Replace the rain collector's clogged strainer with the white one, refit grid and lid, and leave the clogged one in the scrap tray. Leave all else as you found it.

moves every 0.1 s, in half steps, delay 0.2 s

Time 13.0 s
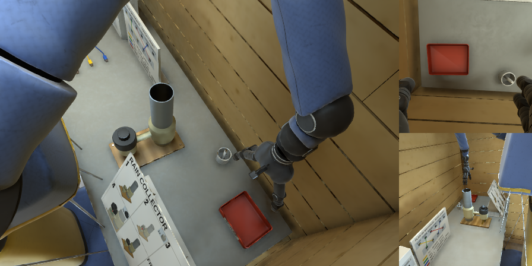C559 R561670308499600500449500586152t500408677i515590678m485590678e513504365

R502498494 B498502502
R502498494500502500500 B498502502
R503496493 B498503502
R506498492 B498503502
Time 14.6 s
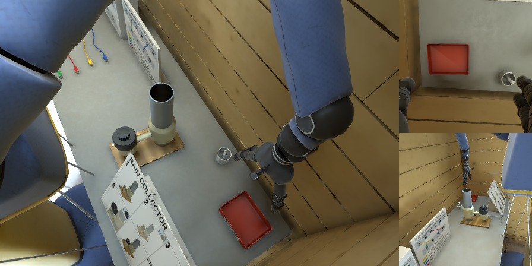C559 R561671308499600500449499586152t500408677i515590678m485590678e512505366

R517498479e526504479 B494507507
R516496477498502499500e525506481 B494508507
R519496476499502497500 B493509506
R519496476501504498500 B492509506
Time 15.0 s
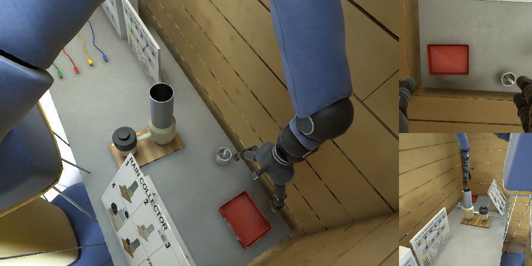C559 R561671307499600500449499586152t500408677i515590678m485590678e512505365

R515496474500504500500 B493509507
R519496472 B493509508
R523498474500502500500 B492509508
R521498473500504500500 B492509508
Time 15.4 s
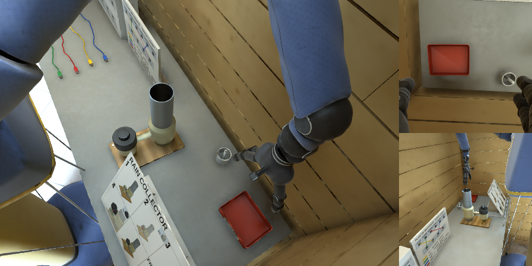C559 R561670307499600500449500586152t500408677i515590678m485590678e511505365

R521496470498504499500 B492510508
R521496470499504497500 B491511508
R520496472501504498500 B491511508
R522498469500504500500 B491511509
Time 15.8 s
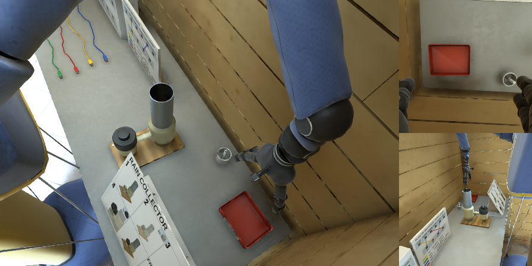C559 R562670307499600500450500586152t500408677i515590678m485590678e510506365

R526498466e535508467 B491511509
R526498467500504500500 B491511509
R525496466 B491511509
R524496468498504499500 B491511509
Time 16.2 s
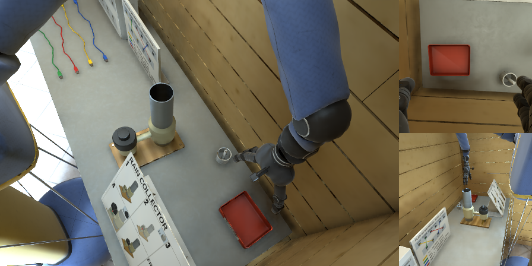C559 R562671307499600500450499586152t500408677i515590678m485590678e509507364

R525496466498504499500 B490512510
R525496466501504498500 B490512510
R525496464501504498500 B490512510
R528496463500504500500 B490513510
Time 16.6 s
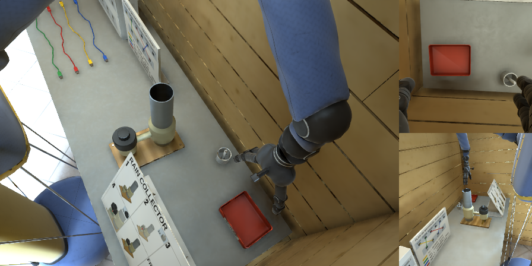C559 R562671307499600500450500586152t500408677i515590678m485590678e507508365

R530498462500504500500 B490513510
R528496461498504499500e534510463 B489513510
R526496462498504499500 B489513510
R526496462501504498500 B489513510
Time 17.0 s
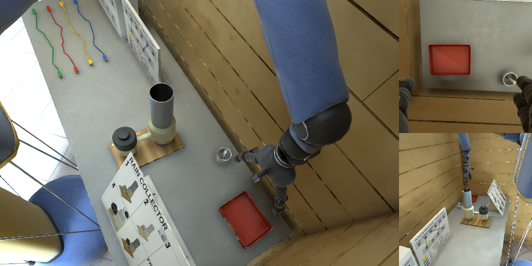C559 R562671306499600500450499586152t500408677i515590678m485590678e505509364

R528496463501504498500 B489513510
R529498462498504499500 B489513511
R531496461498506499500 B490513511
R528496461 B489513511
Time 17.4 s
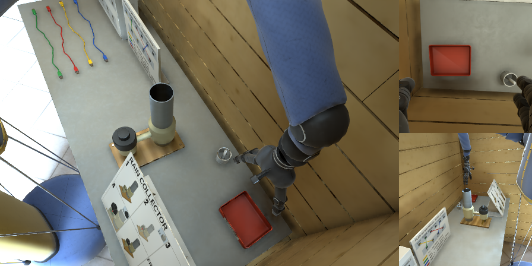C559 R562671306499600500450500586152t500408677i515590678m485590678e501511362

R530496460500504500500 B489513511
R529496459500504500500 B489513511
R529496459501504498500 B489514511
R528496461501506498500 B489514511
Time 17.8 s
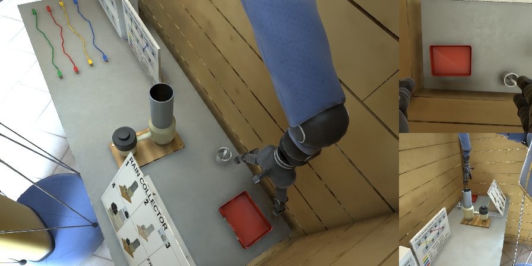C559 R562671305499600500450500587152t500408677i515590678m485590678e499512361

R531496461 B489514511
R530496460498504499500 B488513511
R529496459498504499500e531514456 B488513511
R529496459500506500500 B489514511
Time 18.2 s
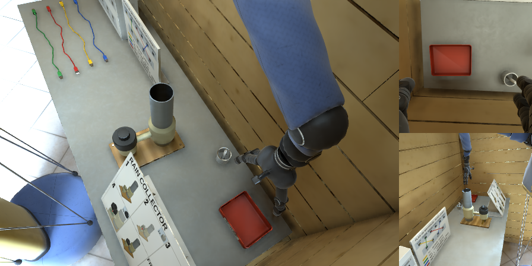C559 R562671305499600500450499586152t500408677i515590678m485590678e496514360

R529496459 B489514511
R530496460498504499500 B489514511
R530496460500504497500 B489514511
R530496460501504499500 B489513510
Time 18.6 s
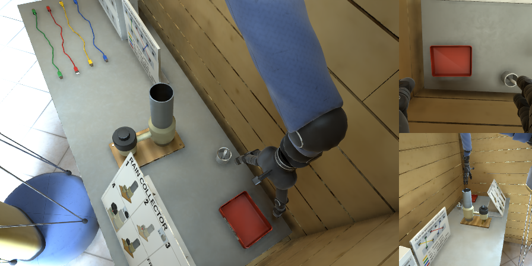C559 R562671305499600500450499586152t500408677i515590678m485590678e492515357

R527496459500504500500 B489513511
R528498458499506499500 B489514511
R529498461 B489514510
R528496463501504499500 B489513510
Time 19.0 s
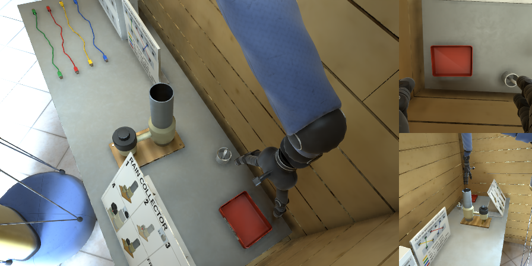C559 R562671305499600500450499587152t500408677i515590678m485590678e489517355

R529494461501504499500 B489513511
R530496459500504500500 B489513511
R528496461500504500500 B489513510
R527496462499504499500 B489513510
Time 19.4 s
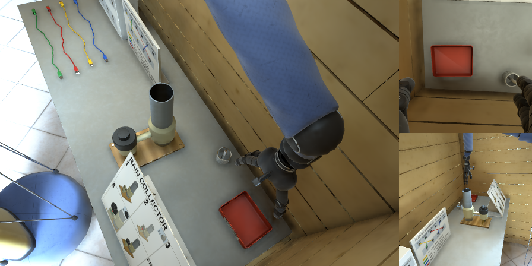C559 R563671304499600500450499587152t500408677i515590678m485590678e485519352

R525496462499506499500 B489513511
R526496464 B490512510
R527496464501504499500 B490512510
R526496463501504499500 B490512510
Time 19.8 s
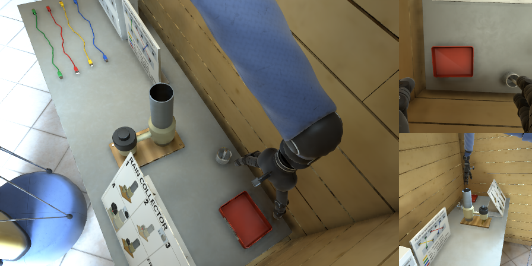C559 R562671304499600500451500587152t500408677i515590678m485590678e481522350

R526496463499504499500 B490512510
R526496463499504499500 B490512509
R524496466502504499500 B491512509
R522496465502504499500 B491512509
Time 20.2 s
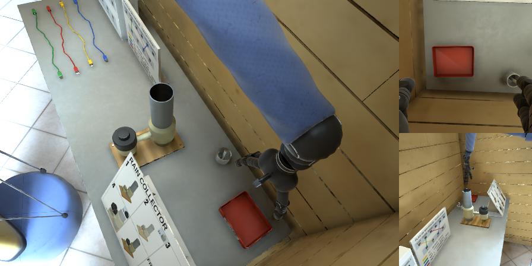C559 R563671304499600500450500587152t500408677i515590678m485590678e477524346

R522496468 B491511509
R523496468500504500500 B491511509
R523496468 B491511509
R522496467499504498500 B491510509
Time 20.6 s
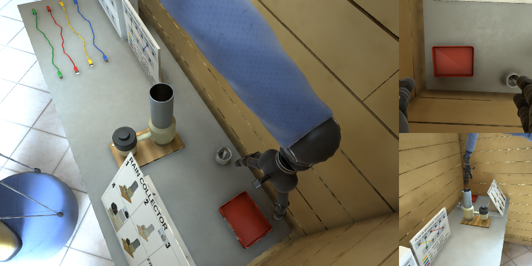C559 R563671303499600500450499587152t500408677i515590678m485590678e473526342

R521496468 B491510508
R520496471502502499500 B492510508
R519496472502504499500 B492510508
R519496473 B492510508
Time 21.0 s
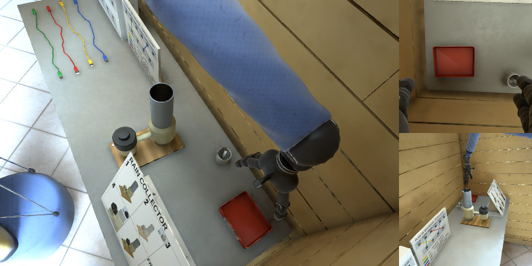C559 R563671303499600500450500587152t500408677i515590678m485590678e470529339

R517496472499502498500 B492509507
R515496474500504500500 B493509507
R518498474 B493509507
R515498474500502500500 B493508507
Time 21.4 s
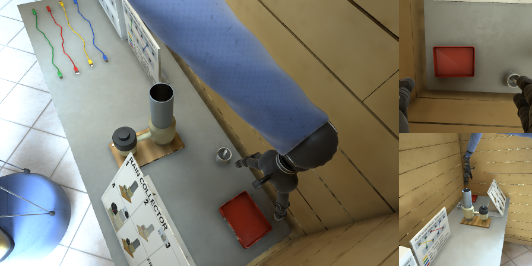C559 R563670303499600500450500587152t500408677i515590678m485590678e466531335

R515496477499502498500 B494508506
R514496478499502498500 B494508506
R512496479502502499500 B494507506
R512496479502502499500 B494507506
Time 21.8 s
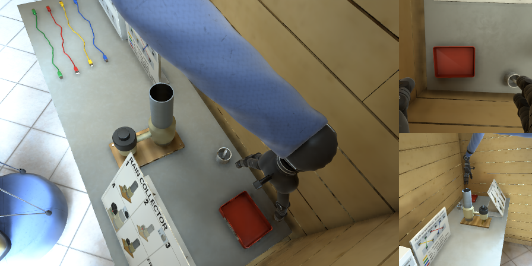C559 R563671303499600499450500587152t500408677i515590678m485590678e463534330

R511498478500504500500 B494507505
R512496482 B495506505
R511496480 B495506505
R510496486 B495506504
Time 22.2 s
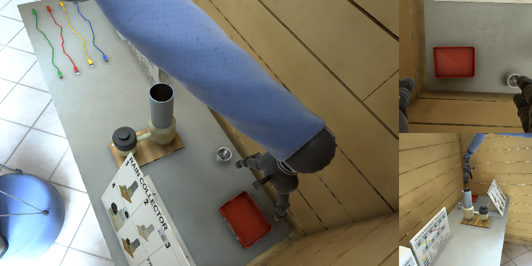C559 R563671302499600500451500587152t500408677i515590678m485590678e461536327

R507496486499502498500 B496505504
R506496484 B496505504
R506498487502502499500 B496505504
R506496487 B497504504
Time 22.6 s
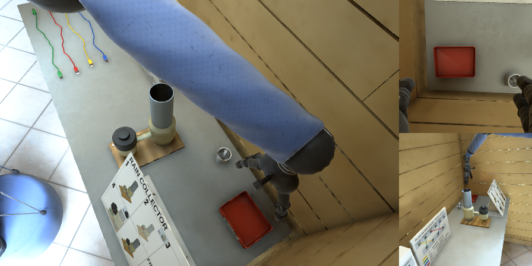C559 R564670302499600499451500587152t500408677i515590678m485590678e459538325

R505496489 B497503503
R502498489500502500500 B497503502
R502496492 B498503502
R501496494 B498503502
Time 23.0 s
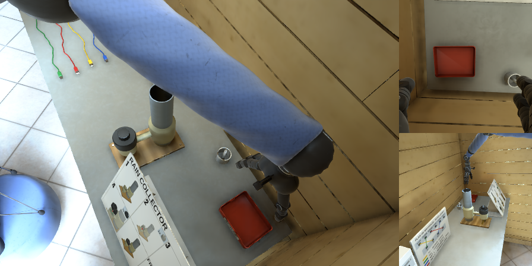C559 R564671302499600500451500587152t500408677i515590678m485590678e457540321

R500496496 B498503502
R498496494 B498502502
R498496494
B499501501
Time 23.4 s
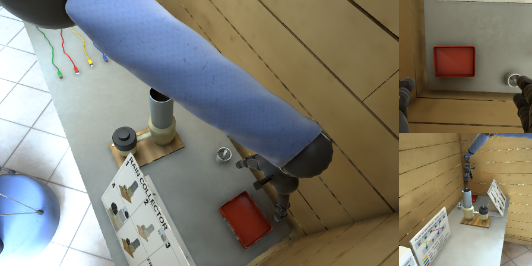C559 R564670303499600500451500587152t500408677i515590678m485590678e456541320

R498498497
hold
hold
hold
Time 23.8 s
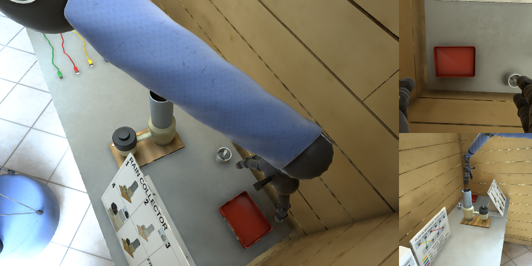C559 R564671302499600500451500587152t500408677i515590678m485590678e456542319

hold
R492494498t500501500i500499500m500499500
R474492505500504500500t500509500i500491500m500491500
R452490514500510500500t500512500i500488500m500488500
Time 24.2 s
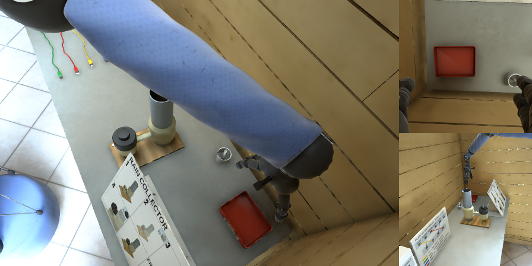C559 R564670302500600500451500587152t500408677i515590678m485590678e456542319

R426488526500514500500t500511499i500489499m500489499
R406486531500518500500t500508499i500490499m500490499
R396484533500522500500t500506500i500489500m500489500
R396482531498522501500t500506500i500488500m500488500
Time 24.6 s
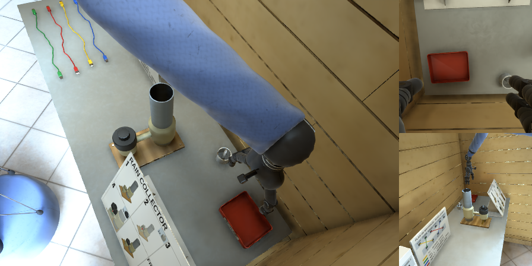C559 R552669306500600501458499591133t500421677i515576678m485576678e453533330

R396482531498522501500t500506500i500488500m500488500
R397482532499524503500t500507500i500488500m500488500
R396478534499524503500t500508500i500488500m500488500
R395476532499522503500t500509500i500488500m500488500
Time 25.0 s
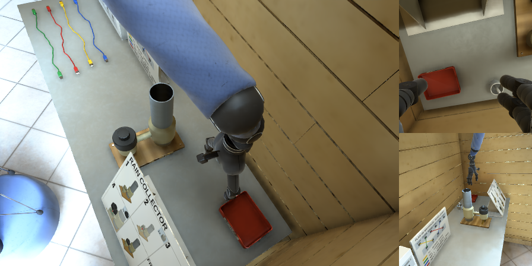C559 R530666313501600500474500597110t500429677i515562678m485562678e443517348

R396476534499522503500t500509500i500488500m500488500
R397476535499522503500t500509500i500488500m500488500
R397476535499520503500t500510500i500488500m500488500
R397478535500520500500t500510500i500495500m500495500
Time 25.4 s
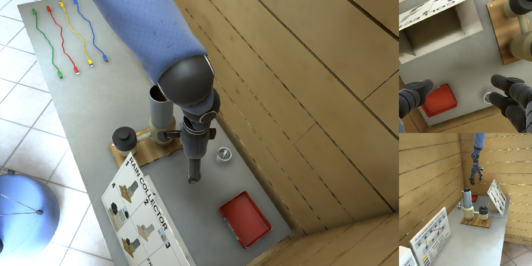C559 R508661320501600500492500600085t500440677i515547678m485547678e432504361

R398480537498518501500t500511500i500495500m500495500
R399482539499516503500t500512500i500496500m500496500
R398490541501514502500t500512500
R402500544501514502500t500506499i500494499m500494499
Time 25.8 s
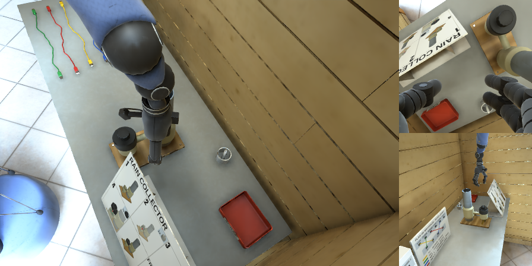C559 R486657328501600500506500600063t500453677i515539678m485539678e419493372

R405514549499512503500t500502500i500499500m500499500
R412528552499508503500t500507499i500495499m500495499
R422548552501504502500t500502500i500501500m500501500
R434564549500502500500
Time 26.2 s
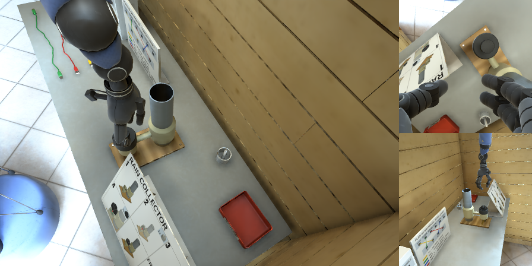C559 R465659338501600500516500599050t500461676i515534678m485534678e407488382

R448574545e508556538
R459576540
R472562527
R484544515
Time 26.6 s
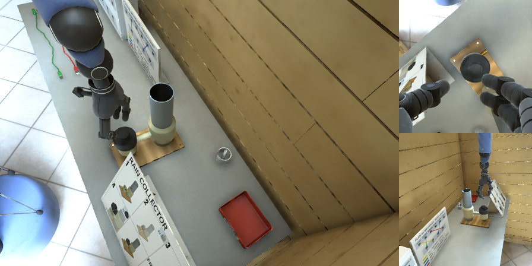C559 R452674349501600499517500599048t500464676i515534678m485534678e404496392

R492520505
hold
R496496498
hold
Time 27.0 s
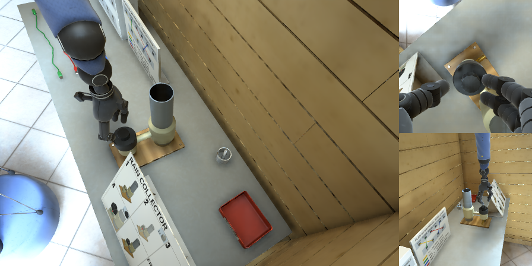C559 R449683352501600499517500599049t500464676i515535678m485535678e406504396

hold
hold
R497496499
R494494499
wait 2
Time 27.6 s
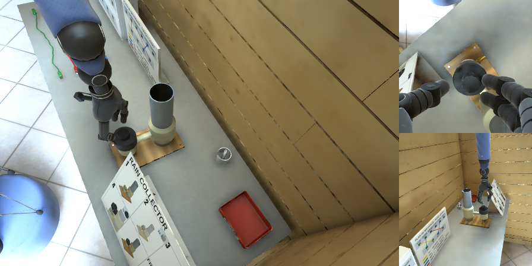C559 R449682352501600500517500599049t500464676i515535678m485535678e406504396

hold
R507514503
R517532508
R520544509
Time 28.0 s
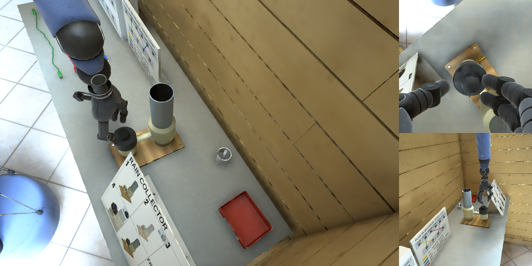C559 R449682352501600500517500599049t500463676i515535678m485535678e406505396

R516546506e518564517
R507540503e504576533
R499530503e494572539
R496516500e498548523
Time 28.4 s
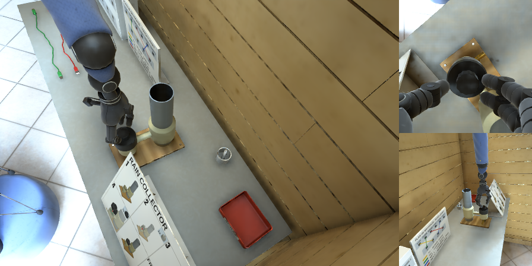C559 R453693354500600499517501599049t500463676i515535678m485535678e409518401

Re503526508
hold
hold
Rt500503500i500497500m500497500
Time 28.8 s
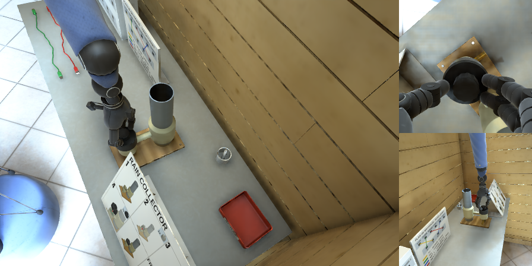C559 R453696354500600500517500599049t500463676i515535678m485535678e407523404

Rt500511500i500489500m500489500
Rt500511500
Rt500502500i500498500m500498500
Rt500510496i500494498m500494498
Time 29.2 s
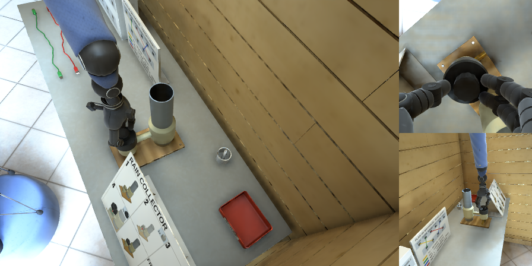C559 R453696354500600500517500599036t500470676i515529678m485529678e407523404

Rt500522492i500485495m500486495
R497496499500494500500t500528488i500480493m500480493
R497496499500460500500t500526489
R499494498500424500500t500528489i500478493m500479493
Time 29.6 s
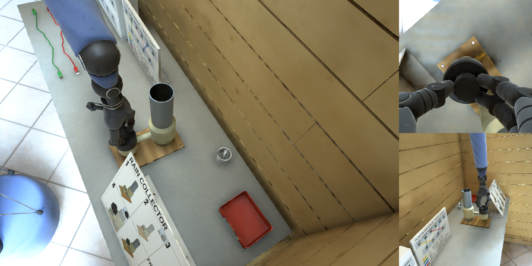C559 R453696354500600500516500599031t500472676i515526677m485526677e407523404

R500494500500406500500
R498494501500400500500e484540527
R498494501499400498500t500525490i500480493m500481494
R497494499499400498500t500528488i500479492m500479493e481540526
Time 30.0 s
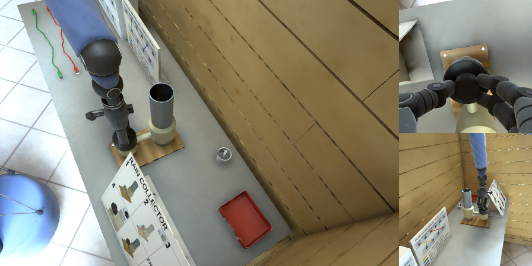C559 R453696354500600500461500592031t500473676i515526677m485526677e404528409

R497494499498400501500
R499494498498400501500
R497494499499400498500e484540520
R497494499499400498500
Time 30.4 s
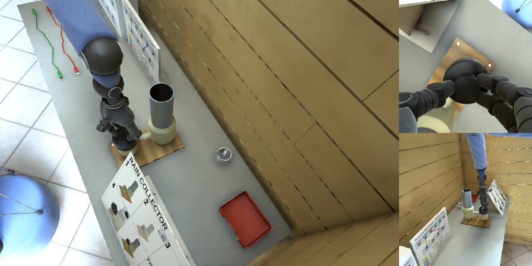C559 R454696354500600500405500531030t500473676i515526677m485526677e398538416

R497494499500400500500
R497494499500400500500
R497494499499402498500e489538512
R497494499499404498500
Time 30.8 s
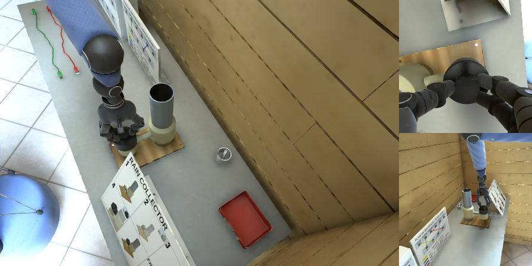C559 R453696355500600500410500457030t500473676i515526677m485526677e394547421

R497494499500404500500
R497494499500404500500
R499494498500406500500e493536507
R499494498499406498500
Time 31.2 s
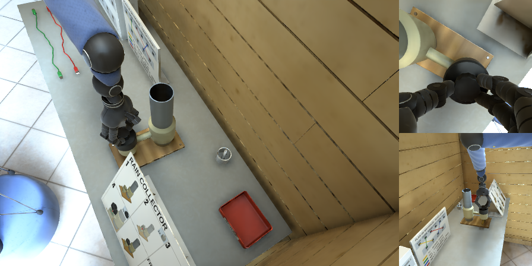C559 R453696355500600500454500411030t500473676i515526677m485526677e391552423

R499494498501406497500
R499494498500404500500
R499494498500404500500e498530504
R499494498500404500500
